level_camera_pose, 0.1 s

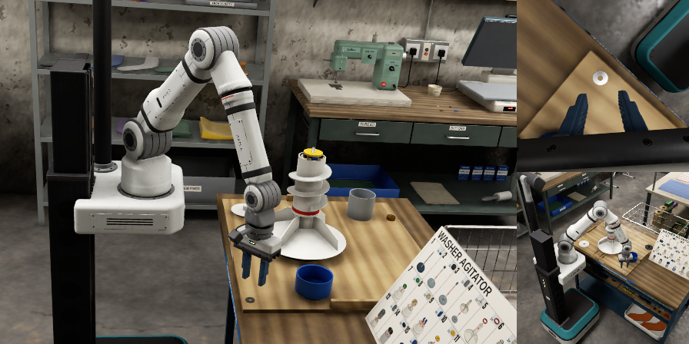R 62 843 1396, -1 100 1, -82 -1 58, 38. Base. Camera 917, 3 37 93, 100 -9 0
R515711599499600501418499558038 B500500500

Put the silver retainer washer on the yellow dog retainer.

R514716597500600500419500558038
